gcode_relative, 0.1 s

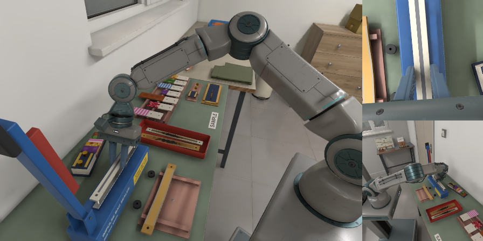R 570 273 119, -14 31 -94, 91 42 0, 22. Base. Camera 179 515 609, 47 -65 -59, -78 -62 7

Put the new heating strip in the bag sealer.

G91 G1 X0.7 Y-0.2 Z-1.9 A0.0 B0.0 C0.0 S16.8
